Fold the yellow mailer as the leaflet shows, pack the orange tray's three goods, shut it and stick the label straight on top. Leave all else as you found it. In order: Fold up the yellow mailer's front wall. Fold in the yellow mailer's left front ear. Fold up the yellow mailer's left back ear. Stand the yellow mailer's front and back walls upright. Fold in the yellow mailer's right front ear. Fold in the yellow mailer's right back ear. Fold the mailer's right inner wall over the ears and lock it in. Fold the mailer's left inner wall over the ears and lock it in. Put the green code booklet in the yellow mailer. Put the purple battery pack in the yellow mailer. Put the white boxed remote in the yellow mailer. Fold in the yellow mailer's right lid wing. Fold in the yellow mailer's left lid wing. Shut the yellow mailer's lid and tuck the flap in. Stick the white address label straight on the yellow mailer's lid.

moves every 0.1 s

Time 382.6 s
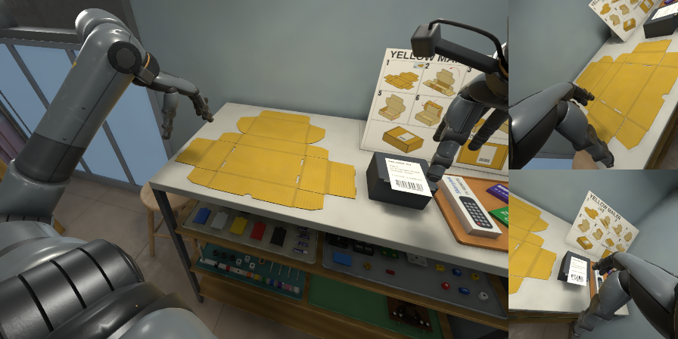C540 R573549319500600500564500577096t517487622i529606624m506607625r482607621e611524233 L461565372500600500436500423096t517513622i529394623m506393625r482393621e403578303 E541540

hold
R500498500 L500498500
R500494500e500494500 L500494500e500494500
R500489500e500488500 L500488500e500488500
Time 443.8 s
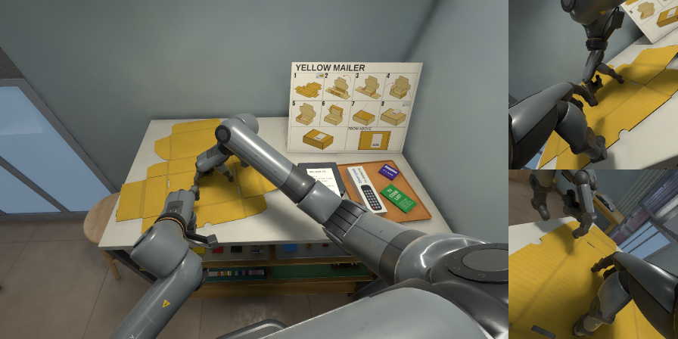C550 R468644359497600501402498482068t517487621i528599625m506544575r487541567e552607303 L461636326496595532511532406039t517491616i527416617m506456575r487460567e420619212 E483550

L501512496509500501500e500497480
L499507501505500501500
hold
hold
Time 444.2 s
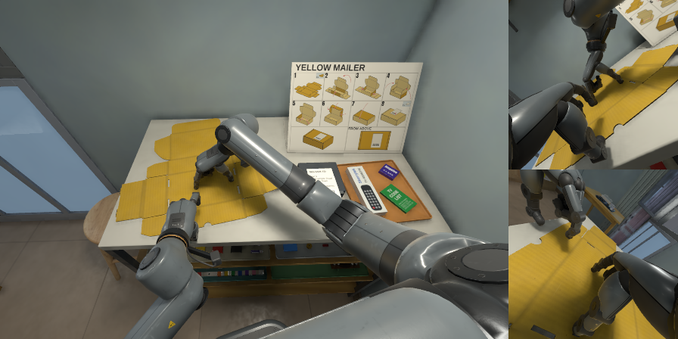C550 R468644359497600501402497482068t517487621i528599625m506544575r487541567e552607303 L461639324495591540511541409039t517491616i527416617m506456575r487460567e421618207 E483550

hold
hold
hold
hold
hold
hold
Rt504505501
hold
hold
hold
hold
hold
hold
Rt503505501
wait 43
R502506497 L498492502
R503495497t501514504i499490502 L495485504498501500500
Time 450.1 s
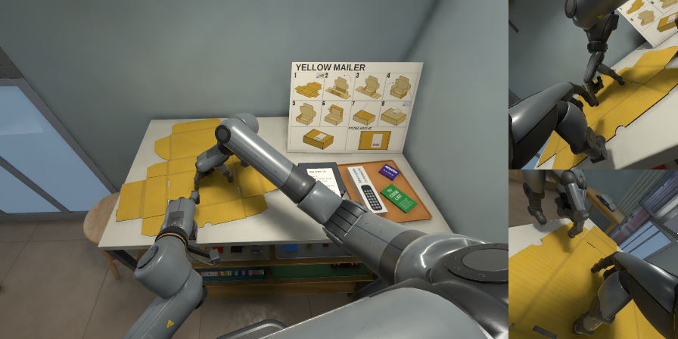C550 R469643358498600500402498481063t519491622i528596626m506544575r487541567e552607302 L461637324495592540511540409039t517491616i527416617m506456575r487460567e421618206 E483550

R506485502499500500500t499515501i499491500e502500500 L485486508495503500500
R511477509500501502500t498515495i500494496 L475492512492505500500
R520480518500501504500t499510492i500497494 L464496516489507500500
R530486528499501505500t500504495i500498495 L456498521486509500500
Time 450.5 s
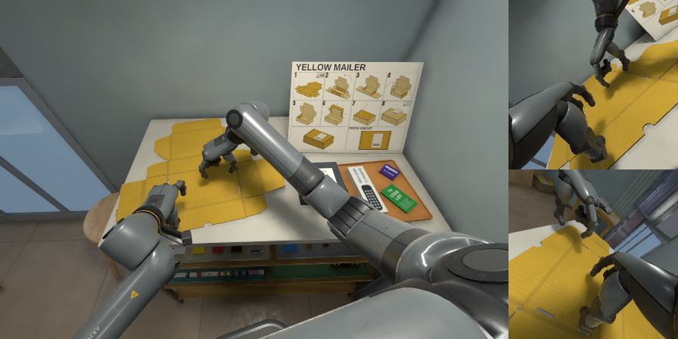C550 R476635364494600500402494483040t517508618i527586622m506544575r487541567e555606304 L448633330498596527503527404039t517491616i527416617m506456575r487460567e410614214 E483550

R536490534498502506500i500498497 L454499523485509501500
R538493536499502507500t500509499i499490499m500500498r500500498 L454499523485509501500
R534504537499501507500t500500498i500499497m500501500r500499500 L454500523485508500500
R528514537499501507500t500504500i500496500m500500499r500500499 L455501524485508500500
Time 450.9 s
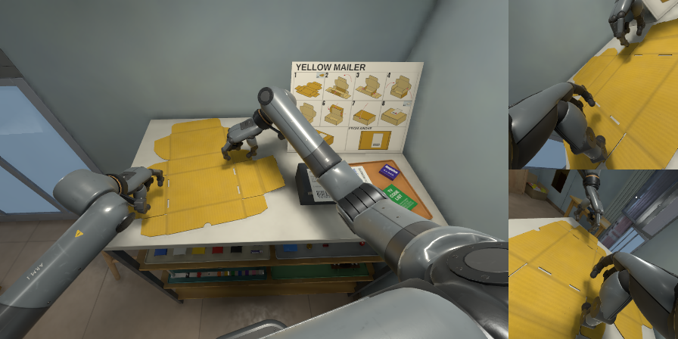C550 R490635380484599497402484485034t517512616i527581619m506544574r487540566e559601308 L426633340499600505490505401039t517491616i527416617m506456575r487460567e395601228 E483550

R520516530499501505500t500509500i499492499m500500497r500500498 L456505528486507501500
R512514520500500503500t500497499i500502498m500500501r500500501 L459508532488506501500
R506508510 L463511533489504501500
R502502503r500500502 L466512532490503501500
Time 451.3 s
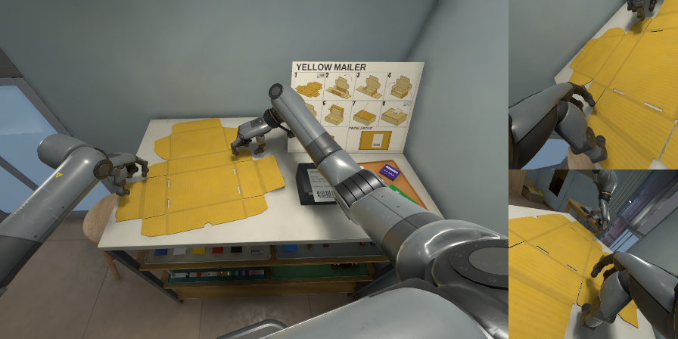C550 R495639387480598497403479485037t517510616i527582617m506544575r487540567e557595313 L408637353498599486482485403039t517491616i527416617m506456575r487460567e392592245 E483550

R500500500500501500500t500497500 L474511525493502501500
L483508517496501502500
R500500499500500500500 L491505509498501502500
hold
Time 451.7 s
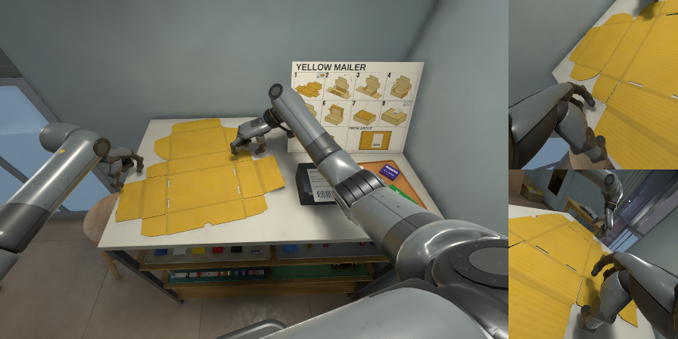C550 R495639387479598497403479486039t517509616i527584617m506544575r487540567e557595313 L402640359496598479480479404039t517491616i527416617m506456575r487460567e395588257 E483550

hold
hold
hold
hold
R501500499
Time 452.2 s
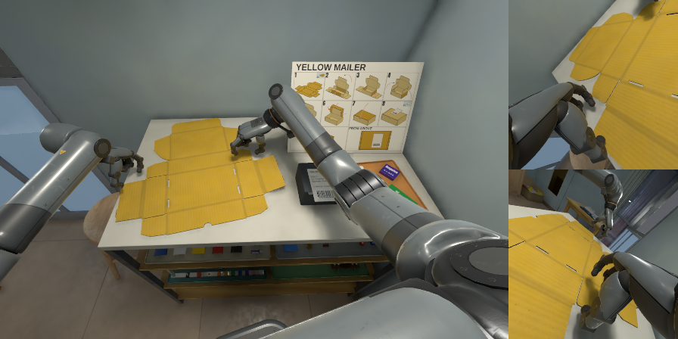C550 R495639387479598497403479486039t517509616i527584617m506544575r487540567e557595313 L402640359496598480480479404039t517491616i527416617m506456575r487460567e395588256 E483550

L500500499
hold
R500499500
hold
hold
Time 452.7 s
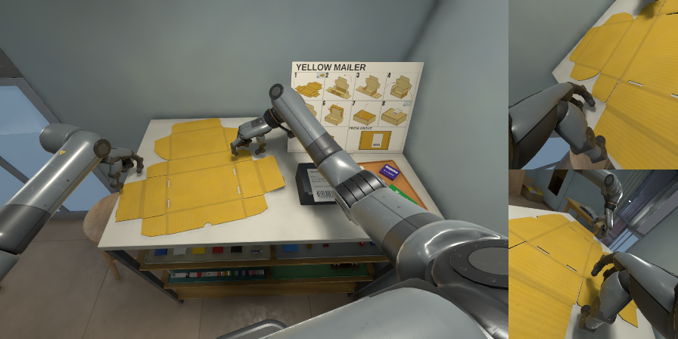C550 R495639387479598497403479486039t517509616i527584617m506544575r487540567e557596313 L402640359496598480480479404039t517491616i527416617m506456575r487460567e395588256 E483550

R500507500 L499507498
R499513501 L498513496
R497512500 L498513496
R496508499 L500509496
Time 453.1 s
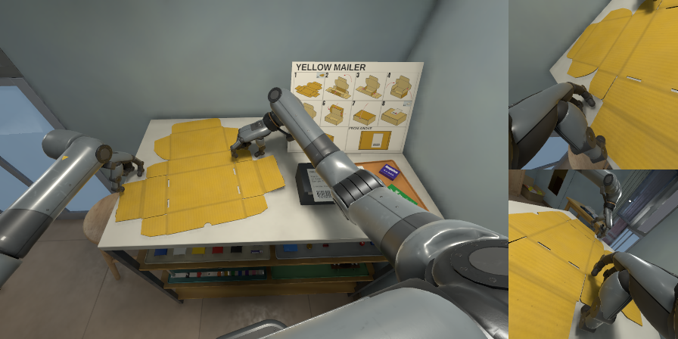C550 R495643387479598497403479486039t517509616i527584617m506544575r487540567e556596313 L401644358496598480480479404039t517491616i527416617m506456575r487460567e395590255 E483550

R494505499 L502505493
R492503498 L502504490
R491503497 L498503491
R490503497 L494503491
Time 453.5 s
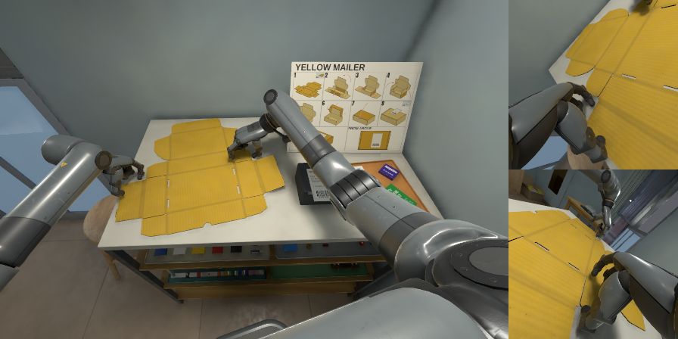C550 R492644387480598497403480486039t517508615i527584617m506544575r487540567e554596313 L401644355496598481480480404039t517491616i527416617m506456575r487460567e394591252 E483550

R489503496 L491503489
R487503494 L489503487
R485503493 L487503484i500501501
R483503493 L485503483
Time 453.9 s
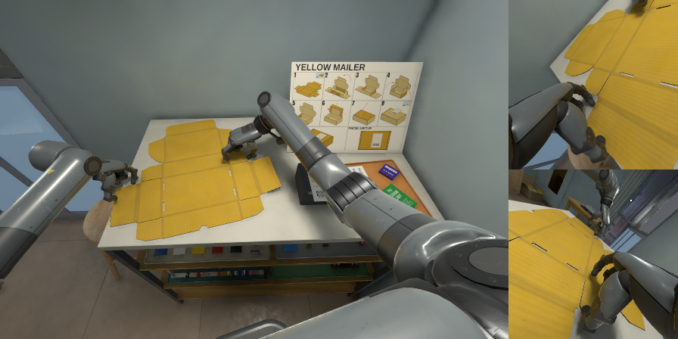C550 R487644385480598497403480486039t517508615i527584617m506544575r487540567e553597312 L397644350496598481480480404039t517491616i527415617m506456575r487460567e391590247 E483550

R481503492 L486504482
R482503492 L486504482
R484503493 L487504483
R486503494 L489504485e493494488
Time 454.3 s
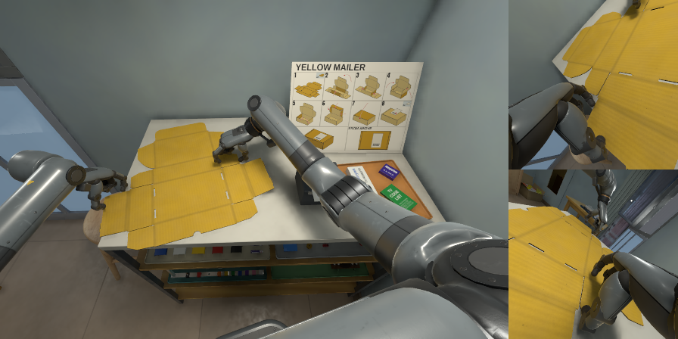C550 R480644382480598497403480486039t517508615i527584617m506544575r487540567e550598311 L392644343496598481480481404039t517491616i527416617m506456575r487460567e388590240 E483550

R488503495 L490504488
R491503496 L492503491
R498500498t500501501 L494501498
R504496501 L495498504
